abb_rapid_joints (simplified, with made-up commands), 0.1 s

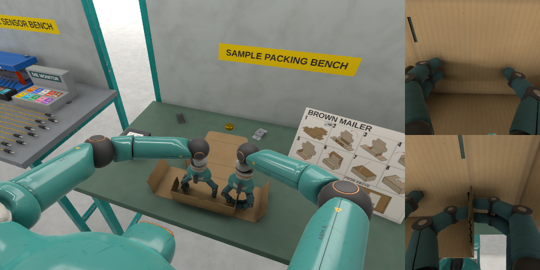R joints 85 43 -87 80 -83 75 -37, 475 -130 24, -18 4 -98, -1 -100 -4, 0, tips 0 -8 128, 12 7 131, -12 7 129. L joints 79 26 -72 75 -108 83 -25, 493 20 18, 1 1 -100, 0 -100 -1, 99, tips 0 60 145, 12 -57 147, -12 -57 146. Torso joints 473. Base. Camera 14 -173 752, 71 26 -65, 34 -94 -1
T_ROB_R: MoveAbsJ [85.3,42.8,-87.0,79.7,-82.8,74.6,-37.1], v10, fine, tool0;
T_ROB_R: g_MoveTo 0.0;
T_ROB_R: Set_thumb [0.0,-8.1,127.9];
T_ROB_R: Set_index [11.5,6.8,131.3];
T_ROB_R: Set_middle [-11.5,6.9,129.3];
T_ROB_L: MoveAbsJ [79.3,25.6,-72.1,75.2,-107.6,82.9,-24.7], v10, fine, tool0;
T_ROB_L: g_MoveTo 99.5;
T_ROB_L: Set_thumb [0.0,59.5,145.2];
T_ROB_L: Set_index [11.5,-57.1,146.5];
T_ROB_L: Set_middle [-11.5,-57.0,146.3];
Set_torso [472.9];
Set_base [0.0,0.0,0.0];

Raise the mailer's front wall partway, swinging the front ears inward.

T_ROB_R: MoveAbsJ [85.1,42.3,-87.3,78.8,-83.5,74.0,-37.4], v150, fine, tool0;
T_ROB_R: Set_thumb [0.0,6.8,116.9];
T_ROB_R: Set_index [11.5,-7.8,121.4];
T_ROB_R: Set_middle [-11.5,-6.7,121.9];
T_ROB_L: MoveAbsJ [78.5,25.6,-72.7,75.0,-108.0,82.0,-25.5], v150, fine, tool0;
T_ROB_L: g_MoveTo 84.5;
T_ROB_L: Set_thumb [0.0,56.6,146.0];
T_ROB_L: Set_index [11.5,-56.7,146.7];
T_ROB_L: Set_middle [-11.5,-53.5,147.5];
Set_torso [471.1];
Set_base [-0.1,0.0,0.0];
